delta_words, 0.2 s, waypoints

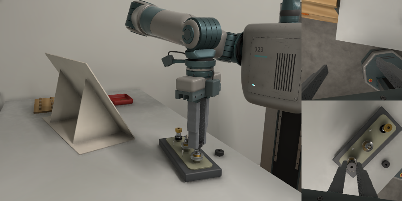R 112 277 637, 0 100 0, 65 0 76, 25. L 403 164 466, 0 100 0, -62 0 78, 128. Base. Camera 361, 0 26 97, 100 1 0

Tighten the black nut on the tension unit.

R right 2 away 1 ccw 18 open 14 L right 0 B500500500
